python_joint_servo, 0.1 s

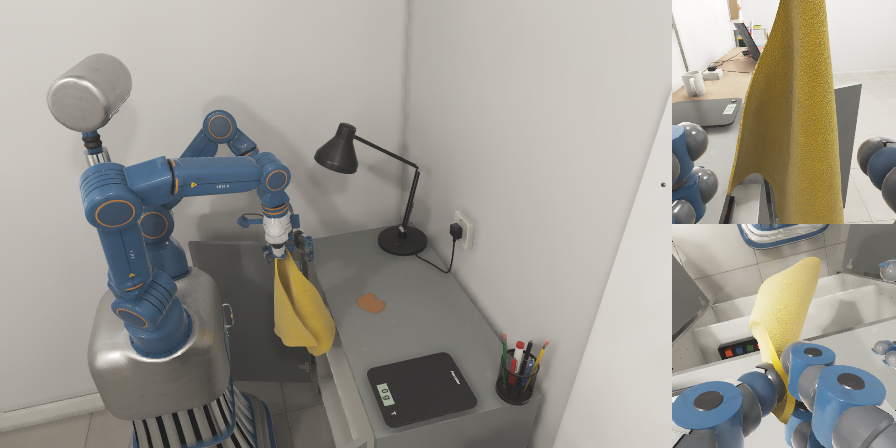R joints 32 -3 43 110 -13 73 -59, 359 -173 1091, 4 11 -99, 27 96 12, 0, tips 0 -9 117, 15 8 119, -17 7 119. L joints 4 37 0 123 75 69 -68, 390 -25 968, -3 -100 -8, -100 3 0, 82, tips 0 53 116, 15 -51 117, -15 -51 117. Torso joints 90. Camera 273 -1136 1760, 19 82 -53, 97 -24 -4
right.servo_j([0.551, -0.046, 0.759, 1.913, -0.220, 1.278, -1.027])
right.gripper.move(0.000)
right.move_thumb(0.000, -0.009, 0.117)
right.move_index(0.015, 0.008, 0.119)
right.move_middle(-0.017, 0.007, 0.119)
left.servo_j([0.077, 0.641, 0.001, 2.145, 1.309, 1.209, -1.179])
left.gripper.move(0.082)
left.move_thumb(0.000, 0.053, 0.116)
left.move_index(0.015, -0.051, 0.117)
left.move_middle(-0.015, -0.051, 0.117)
torso.move(0.090)

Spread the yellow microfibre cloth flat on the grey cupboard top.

right.servo_j([0.507, -0.027, 0.788, 1.787, -0.275, 1.450, -1.102])
right.move_thumb(0.000, 0.002, 0.109)
right.move_index(0.015, 0.000, 0.116)
right.move_middle(-0.015, 0.000, 0.116)
